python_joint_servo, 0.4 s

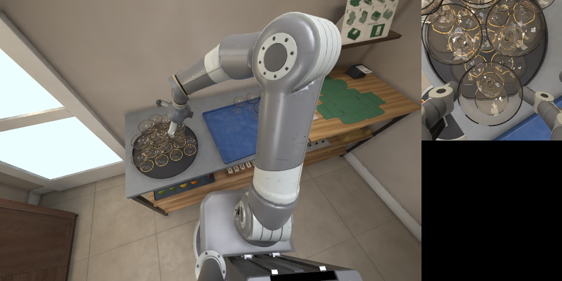R joints 5 24 40 112 -21 43 46, 510 300 240, 9 24 -97, 94 -33 0, 82, tips 0 -56 176, 30 100 174, 0 50 178, -30 101 174. Torso joints 862. Camera 10 153 859, 55 -3 -84, -5 -100 0
arm.servo_j([0.092, 0.421, 0.704, 1.963, -0.368, 0.754, 0.805])
arm.gripper.move(0.082)
arm.move_thumb(0.000, -0.056, 0.176)
arm.move_index(0.030, 0.100, 0.174)
arm.move_middle(0.000, 0.050, 0.178)
arm.move_ring(-0.030, 0.101, 0.174)
torso.move(0.862)

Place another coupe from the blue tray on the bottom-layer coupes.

arm.servo_j([0.058, 0.455, 0.678, 1.964, -0.384, 0.712, 0.840])
arm.gripper.move(0.068)
arm.move_thumb(0.000, -0.051, 0.176)
arm.move_index(0.030, 0.101, 0.174)
arm.move_middle(0.000, 0.042, 0.178)
